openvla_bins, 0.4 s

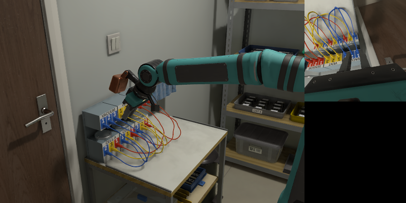R -94 50 1190, -44 66 61, -55 33 -76, 24. Base. Camera 769, -2 -92 -39

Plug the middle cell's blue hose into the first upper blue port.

done
